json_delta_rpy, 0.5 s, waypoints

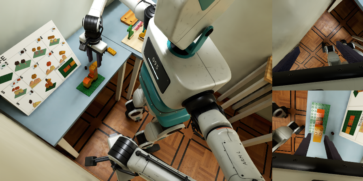R 322 -267 162, 1 0 -100, 64 -77 1, 45. L 355 262 235, 0 0 -100, 0 -100 0, 128. Base. Camera 412 307 927, -29 -40 -87, -93 33 16

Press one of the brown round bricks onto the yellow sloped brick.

{"right": {"position": {"x": -49.8, "y": -79.9, "z": -24.7}, "rotation": {"roll": 0.2, "pitch": 0.1, "yaw": -27.1}, "grip": 0.29}, "left": {"position": {"x": -0.2, "y": -0.7, "z": 0.2}, "rotation": {"roll": 0.0, "pitch": -0.1, "yaw": 0.0}}, "base": {"forward": -0.1, "left": 0.0, "turn_left": 0.0}}
